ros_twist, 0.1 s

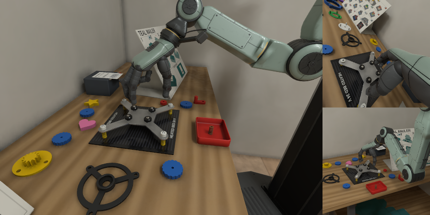R 559 -106 97, 0 1 -100, 98 21 0, 88, tips 20 4 149, 31 111 150, 8 112 150, -13 48 80. Camera 611 375 317, -16 -86 -48, -99 17 2

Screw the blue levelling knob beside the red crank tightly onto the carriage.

twist: {linear: {x: -0.147, y: -0.084, z: 0.000}, angular: {x: 0.01, y: -0.01, z: -1.35}}
gripper: {position: 0.070}
thumb: {thumb_x: 0.000, thumb_y: 0.034, thumb_z: 0.000}
index: {index_x: 0.003, index_y: -0.033, index_z: 0.000}
middle: {middle_x: 0.000, middle_y: -0.035, middle_z: 0.000}
ring: {ring_x: 0.000, ring_y: 0.000, ring_z: 0.000}
